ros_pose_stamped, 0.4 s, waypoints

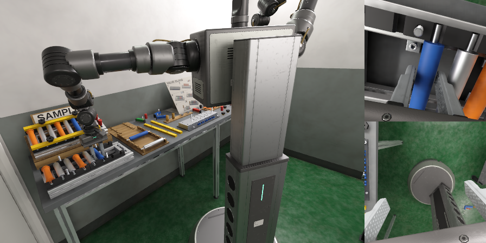R 317 -283 423, 0 0 -100, -62 -78 0, 110. L 209 654 61, 0 0 -100, -48 88 0, 30. Base. Camera -653 419 525, 90 -21 -38, -26 -96 -7
right_pose: {position: {x: 0.3167, y: -0.2830, z: 0.4227}, orientation: {x: -0.945, y: 0.328, z: 0.000, w: 0.000}}
right_gripper: {position: 0.1100}
left_pose: {position: {x: 0.2089, y: 0.6537, z: 0.0613}, orientation: {x: -0.247, y: 0.969, z: -0.001, w: 0.001}}
left_gripper: {position: 0.0300}
base: {forward: 0.0000, left: 0.0000, turn_left: 0.000}

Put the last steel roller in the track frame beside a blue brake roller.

right_pose: {position: {x: 0.3167, y: -0.2831, z: 0.4227}, orientation: {x: -0.945, y: 0.328, z: 0.000, w: 0.000}}
left_pose: {position: {x: 0.2150, y: 0.6434, z: 0.1050}, orientation: {x: -0.217, y: 0.976, z: -0.001, w: 0.001}}
